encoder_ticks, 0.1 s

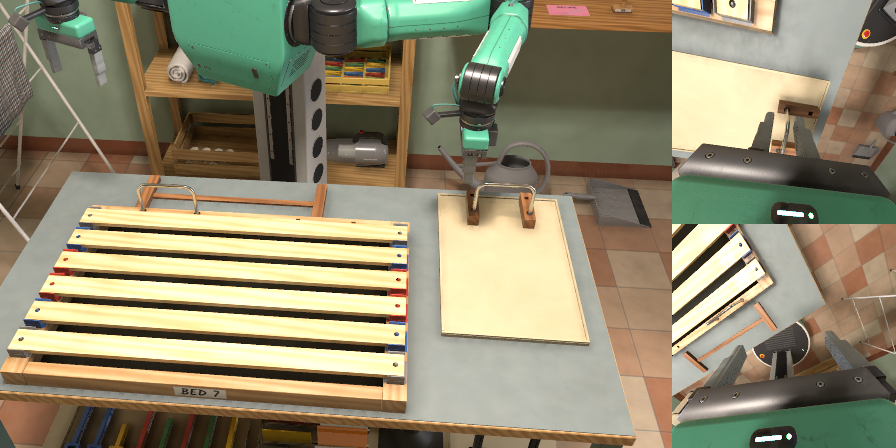R joints 115 36 -89 110 -66 98 -105, 486 -120 321, 0 0 -100, 0 -100 0, 110. L joints 88 127 -85 121 -87 92 -73, 215 637 145, 0 0 -100, -93 -38 0, 28. Torso joints 592. Base. Camera 1377 936 1012, -67 -35 -65, -46 89 0
3352,2460,1037,3296,1299,3160,857,110,3049,3490,1077,3429,1056,3093,1218,28,592,0,0,2048

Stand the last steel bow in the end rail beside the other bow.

3348,2461,1034,3299,1295,3156,859,110,3059,3517,1061,3359,1041,3093,1121,28,597,0,0,2048
